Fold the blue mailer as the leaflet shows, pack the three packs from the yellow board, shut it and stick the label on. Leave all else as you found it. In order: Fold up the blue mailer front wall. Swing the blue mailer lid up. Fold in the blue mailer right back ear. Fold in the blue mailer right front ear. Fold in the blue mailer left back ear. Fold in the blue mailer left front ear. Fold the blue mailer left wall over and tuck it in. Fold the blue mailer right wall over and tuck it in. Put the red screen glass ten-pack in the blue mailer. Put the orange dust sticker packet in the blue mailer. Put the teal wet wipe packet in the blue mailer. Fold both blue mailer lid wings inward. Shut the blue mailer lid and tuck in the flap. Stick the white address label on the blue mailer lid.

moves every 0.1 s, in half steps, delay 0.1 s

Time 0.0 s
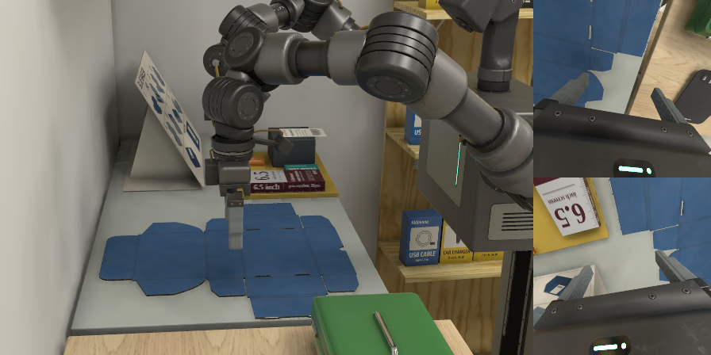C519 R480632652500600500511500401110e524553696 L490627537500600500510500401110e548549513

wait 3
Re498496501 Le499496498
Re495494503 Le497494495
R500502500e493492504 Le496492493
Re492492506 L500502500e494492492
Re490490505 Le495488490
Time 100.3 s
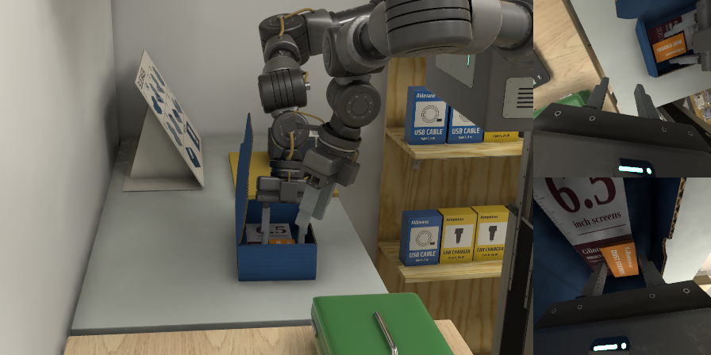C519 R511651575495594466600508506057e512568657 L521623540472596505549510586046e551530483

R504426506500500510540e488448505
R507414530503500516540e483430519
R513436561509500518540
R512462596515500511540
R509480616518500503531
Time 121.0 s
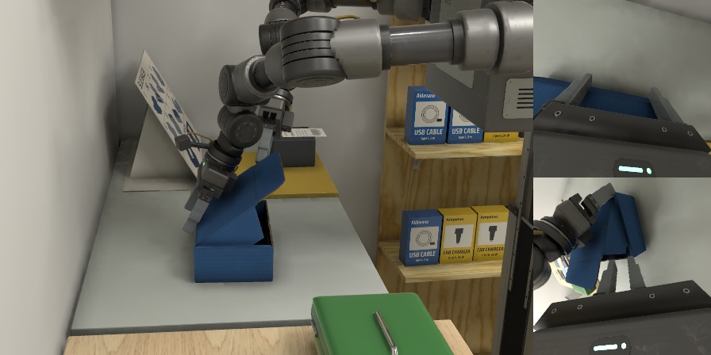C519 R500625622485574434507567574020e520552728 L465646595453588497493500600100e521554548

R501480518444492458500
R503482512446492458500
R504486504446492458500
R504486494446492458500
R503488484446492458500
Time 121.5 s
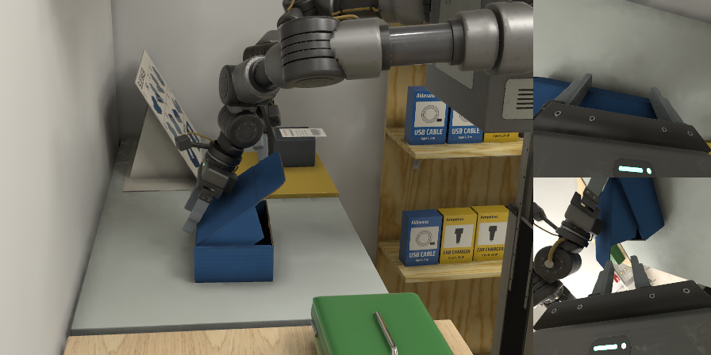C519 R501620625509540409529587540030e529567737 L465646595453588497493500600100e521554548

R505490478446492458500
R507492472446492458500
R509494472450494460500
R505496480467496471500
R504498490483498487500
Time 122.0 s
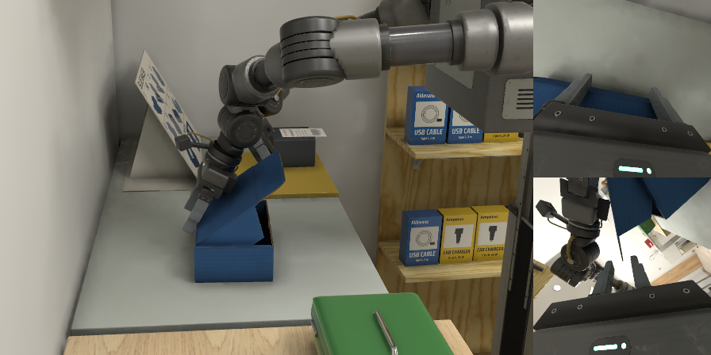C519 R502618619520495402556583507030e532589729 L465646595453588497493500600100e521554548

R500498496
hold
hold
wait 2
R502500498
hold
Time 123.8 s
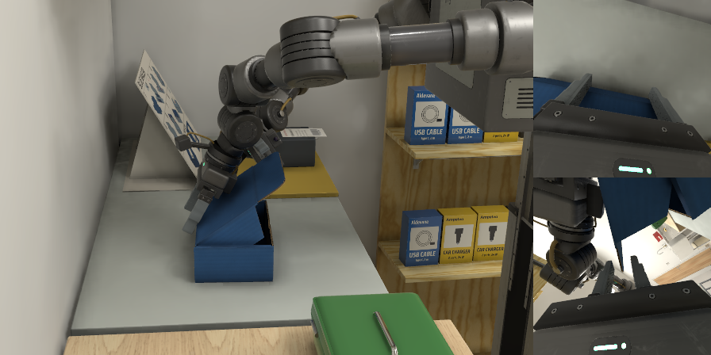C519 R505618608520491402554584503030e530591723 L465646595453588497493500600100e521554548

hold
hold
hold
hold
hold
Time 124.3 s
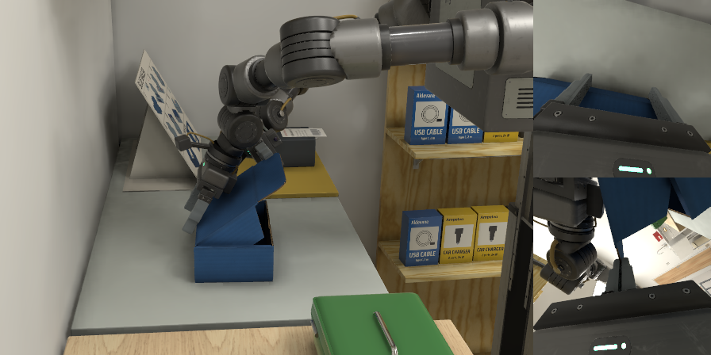C519 R505618608520491402554584503002e530591723 L465646595453588497493500600100e521554548

hold
R500500500500500502500
R502502500499500514500
R504506500497500526500 L502502500
R504508500498500534500 L502502500500502500500
R504510500498500536500
R504512500498500540500
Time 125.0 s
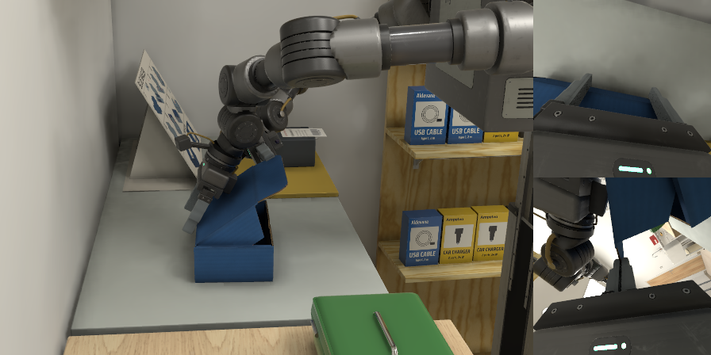C519 R506619608521493403541591502002e529590723 L465646595454589497494500600100e521554548

R504514500498500544500
R502514500498500546500
R500516500498500546500
R500516500498500546500
R498516500498500546500
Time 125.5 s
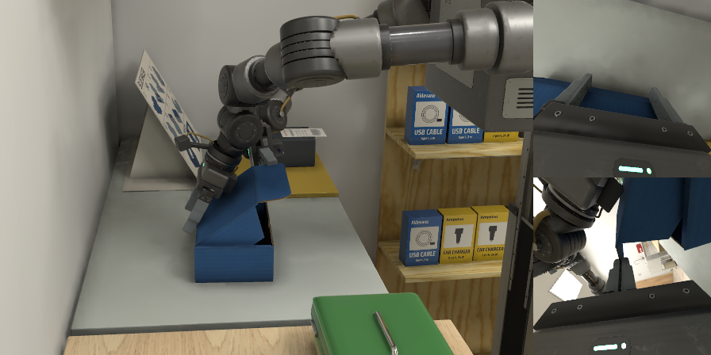C519 R506622608523499403508600500002e526587722 L465646595454589497494500600100e521554548

R498514498498500546500
R496514498498500544500e486480493
R496514498498500544500e486480493
R494514498498500546500e488482493 L502500500
R494514498498500546500e490482494
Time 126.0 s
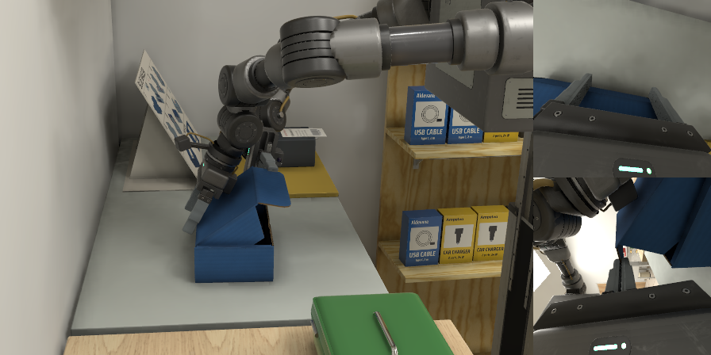C519 R506626608523505403473596498002e524583721 L465646595454589497494500600100e521554548

R492512498498500546500
R492512498498500546500
R490512498498500544500
R490512498498500544500
R488510499498500546500
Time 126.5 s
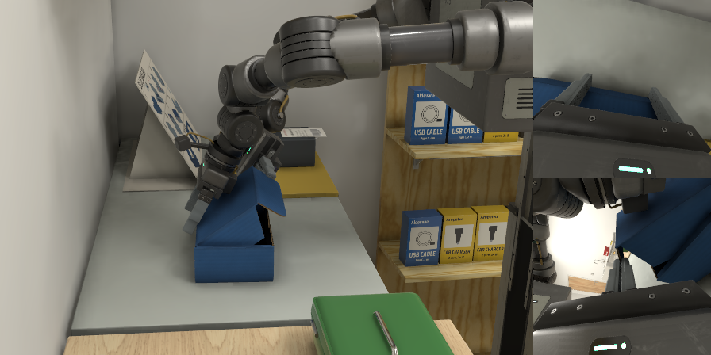C519 R505629608520510403440580496002e522580719 L465646594454589497494500600100e521554548

R488510499498500546500
R488510499498500544500
R488508499498500544500
R488508501498500540510
R494502500499500516500
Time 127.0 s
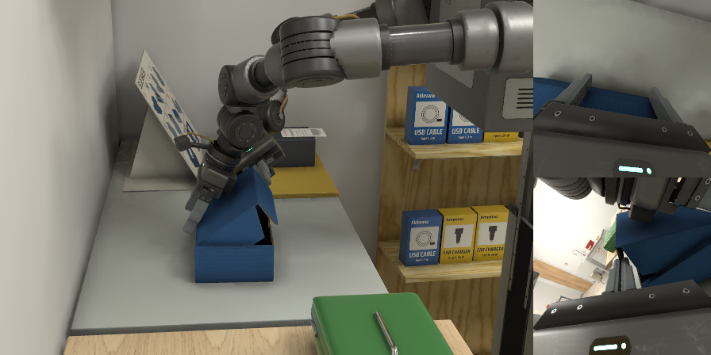C519 R502631608516514402416554495002e521579718 L465646594454589497494500600100e521554548

R502496500502500490500
R504496502503502472500
R506494506503502468500
R503492524503502468500
R504484540503500474488
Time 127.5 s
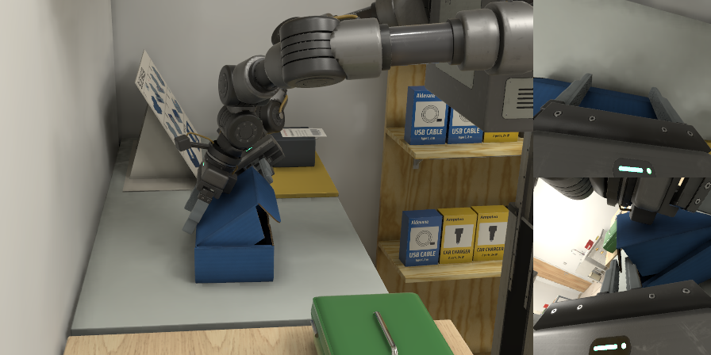C519 R503630608517513402422563495012e522579720 L465646594454589497493500600100e521554548

R516464543502500490500e510464544
R531444527500500508500
R536444488499500516500
R528464455499502516500
R516500451500514508500
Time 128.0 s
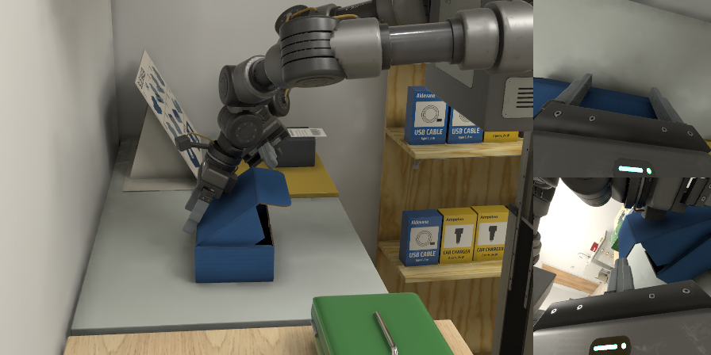C519 R508621613516513402423564496000e522572726 L465646595454589497494500600100e521554548

R503532470500528504500
R492554490500536500500
R482556499500534500500
R470548499500522500500
R462536498
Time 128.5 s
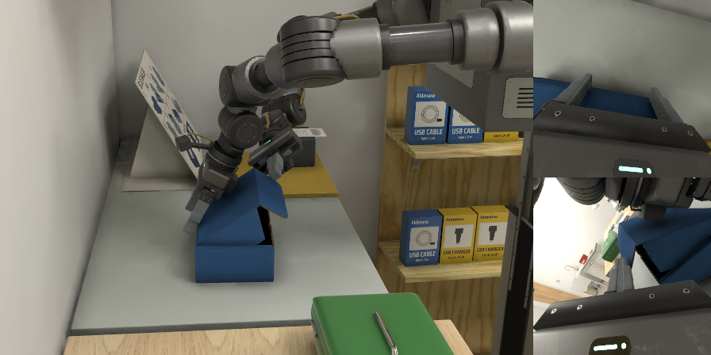C519 R507629607495514401422561513000e526582725 L465646595453588497494500600100e521554548

R468522497
R482512499
hold
hold
R496508500 L498500500499500512500
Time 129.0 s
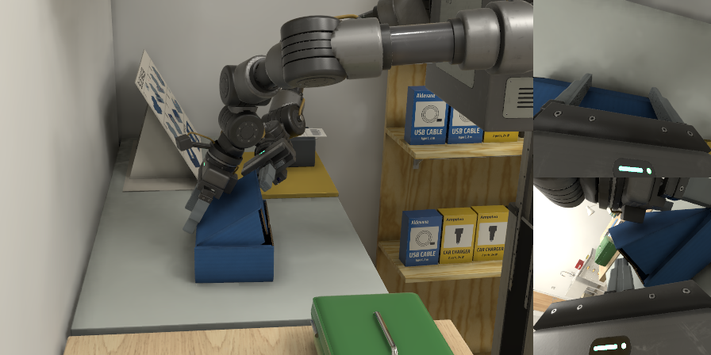C519 R503632607493513401422561514000e526584723 L465646595453588497494500600100e521554548

R496512500 L498498500497500526500
R498516500 L498498500498502534500
R502512504e498502496 L500498500498502534500
R525502519 L500498500496502534500
R546486540500502500500 L500500500496500536500
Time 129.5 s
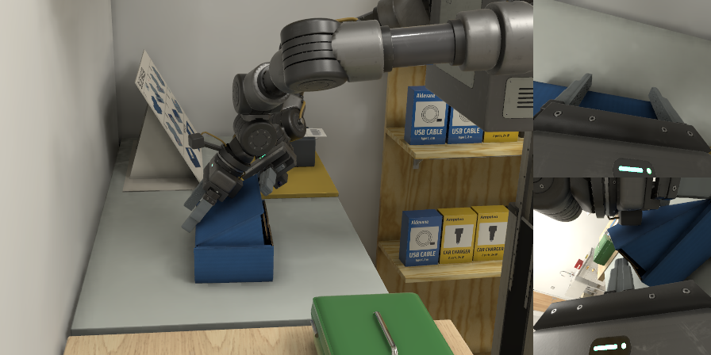C519 R504635607493514401422561514000e526584723 L464644595436577496494500600100e521556546

R549476570 L502500500498502534500
R536468588 L502500500497502532500
R522464599 L500500500497500528500
R518466593e543452576 L498500500497500528500
R511478564e528464549 L498500500497500526500
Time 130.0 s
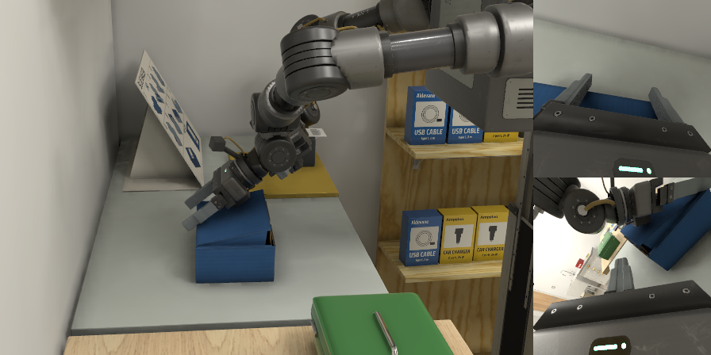C519 R512629625492514401422561515000e536576742 L464643594419559495494500600100e522560547

R505488530 L500498500497500526500
L500498500497500526500
L500498498497500526500
L500500498499500518500
hold
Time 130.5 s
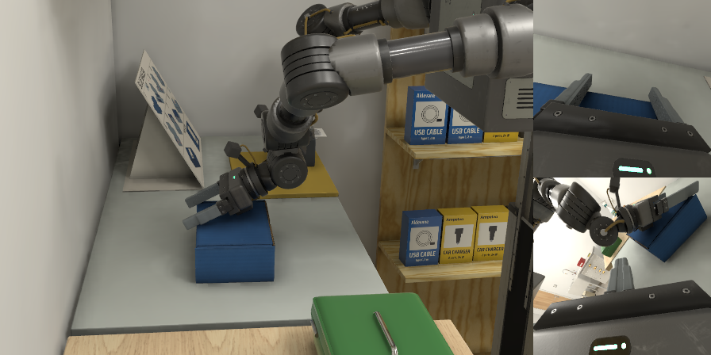C519 R514627631492514401422561515000e537574744 L464642595409542495494500600100e522563550

hold
hold
hold
L500502500
R500490498e500492500 L500494500e500492510
R500474498e500476500 L500478500e500476510
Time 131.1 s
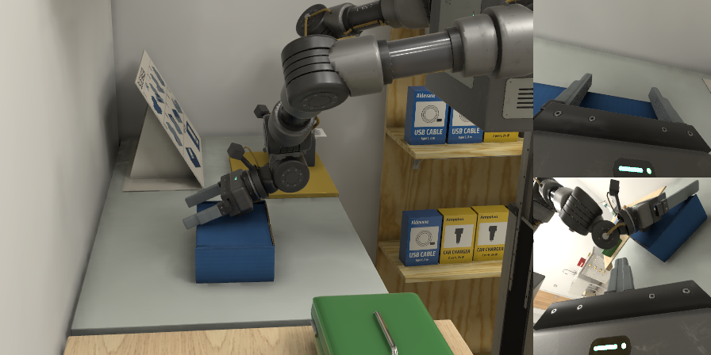C519 R514626631492514401422561515000e537574744 L464642594409541495494500600100e522563550

R498454500e500458502 L500456500e500460504
R500446500e502450504 L502444498e500454494
R502448500e500452502 L502446498e502454494
R502454498e500454500 L500452500e500456500
R500456500e500456500 L498456500e500456502
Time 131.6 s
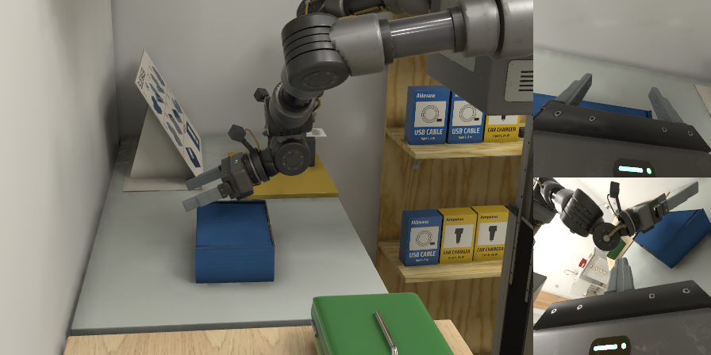C519 R514615631492514401422561515000e537563745 L464631594409540495494500600100e522553550

R500458500e500458500 L498458502e500458502
R500462500e500460498 L500464500e500462502
R502474500e500468494 L502474500e502468508
hold
R500500500
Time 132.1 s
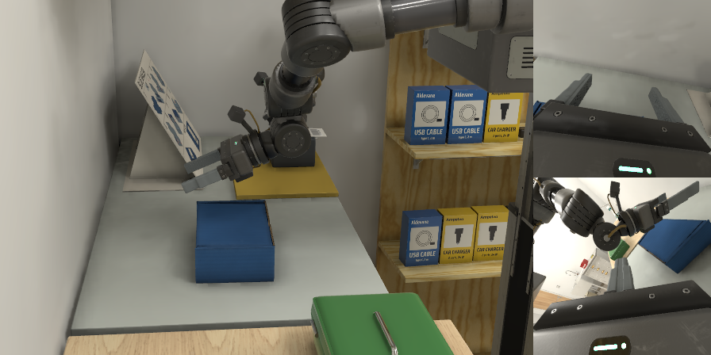C519 R514607631492514401422561515000e537555744 L464623594408540495494500600100e522544551

hold
R498500500
hold
B500500502
B500500512
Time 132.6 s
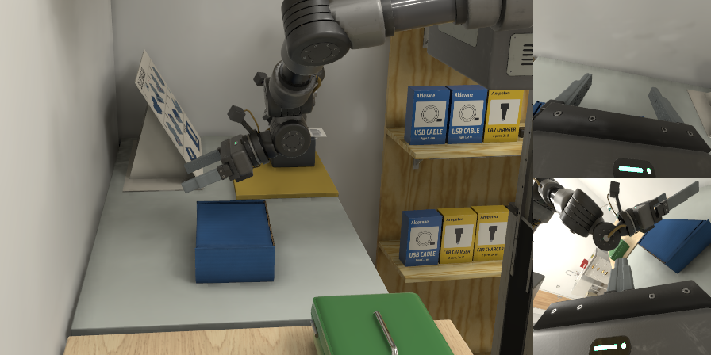C519 R513608631492514401422561514000e537555744 L464624594409540495494500600100e522544551

B500500529
R500500496 L500502496 B500500547
L500502492 B500500559
R500500492 B500500564
B500500560
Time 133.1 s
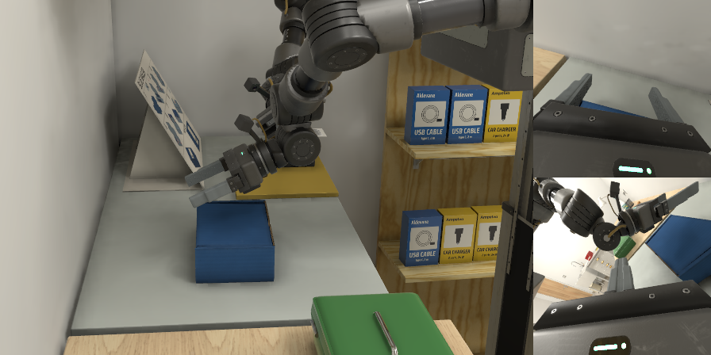C519 R513608612509514401421561502000e518555728 L470624568411540480478500598100e534544535

B500500549
B500500533
L499498506
R499500506 L497498505
hold
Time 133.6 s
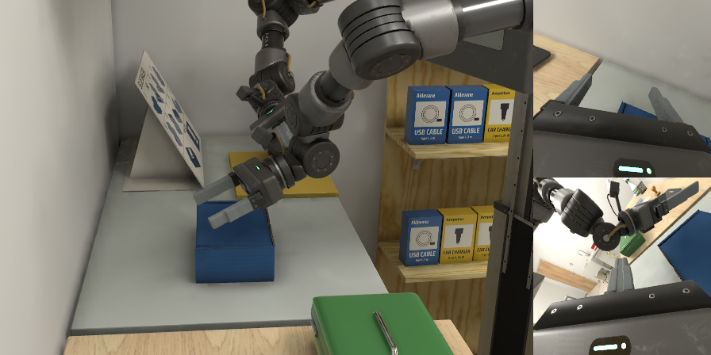C519 R514608601518514403421561494000e507555716 L476624553413540471469500595100e543544526

L500500502
hold
hold
hold
hold
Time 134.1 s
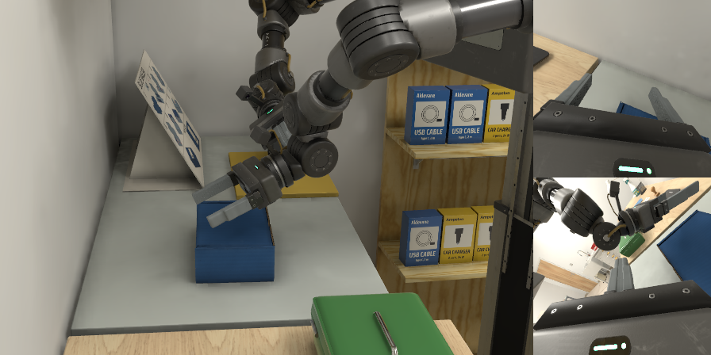C519 R514608601518514403421561494000e507555717 L475624553413540471469500595100e543544526

R509498545504514480538 L501502506517490489464
R517498588506526462500 L504504509535480481500
R527496621509536449500 L506504510547472473500
R529494621509536449500 L509502514549472474500
R527494619510536447500 L505502513549472474500
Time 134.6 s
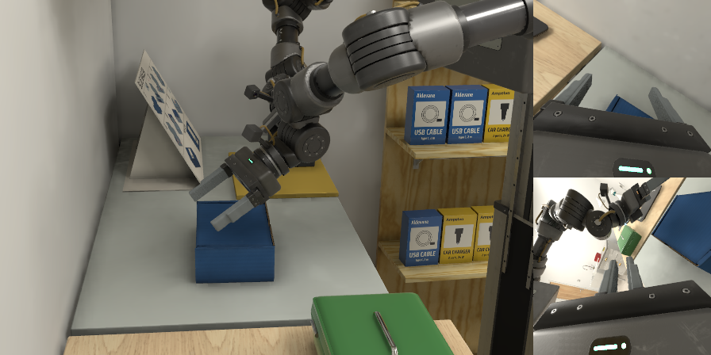C519 R518607620503516401442580511030e520552735 L476624555425559472454482587100e546549520

R525498618510536447500 L504504511549472474500e507508487
R523500618509536449500 L502506509547474471500
R525502620509536449500 L504506511549474472500
R527504621507538450500 L507504514549472474500
R529508621507538450500 L507502514549472474500
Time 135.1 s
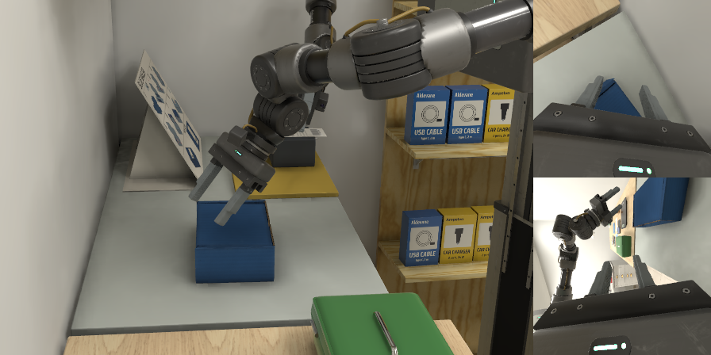C519 R524607648482526405486595529038e542540755 L477626558446583486430465563064e547551517

R527514621508538455500 L506504511547472473500
R525518620508536455500 L504506509547474472500
R525522620508538457500 L504506511549474474500
R524526622509538457500 L504504511549472474500
R525528620509538461500 L505506513549472474500
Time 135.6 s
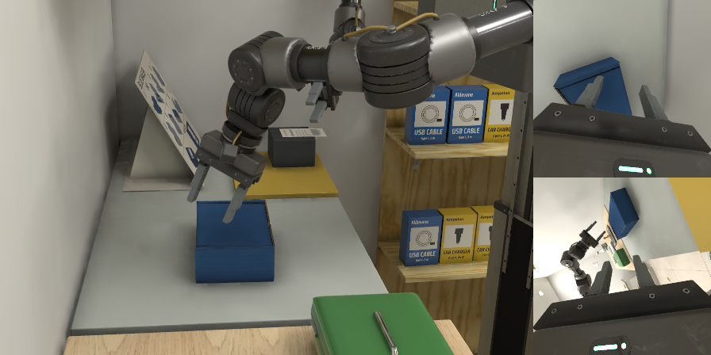C519 R530612677466542416531590532038e562526763 L478627561466593510412464531064e549554515

R525532620509538461500 L505504513549472472500
R524536622508540463500 L506506511549474472500
R524538622510540463500 L504504511549474474500
R527540621510540465500 L504506511549472474500
R525540618510538465500 L503504513547472473500
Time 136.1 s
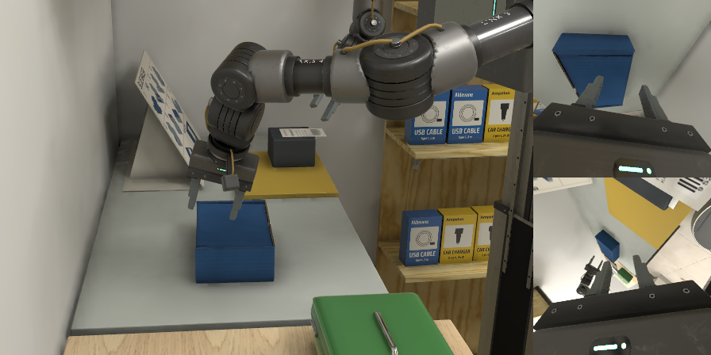C519 R536620705457559431565573522038e572516765 L479628564481589541402480498064e549557516

R525540620510538465500 L505506513547472473500
R524538616509536467500 L505504513544474475500
R516526577507526477500 L503502507530482484500
R507512534 L502500502516492493500
R501502504
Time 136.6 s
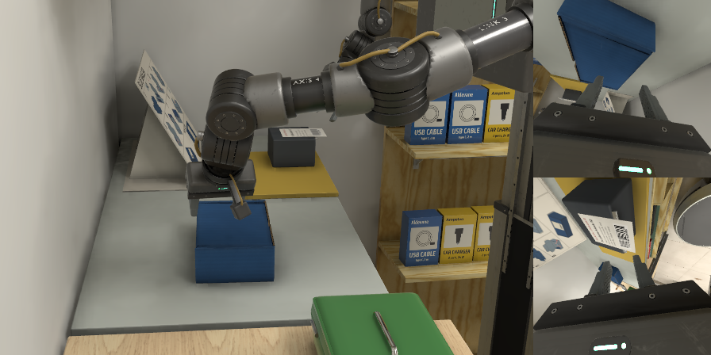C519 R540627727457572445583556508038e574513765 L480629566486577562402500478064e549560520

hold
hold
R497530503 L500500500
R492558508500498500500e439560497
R480568506e420576491
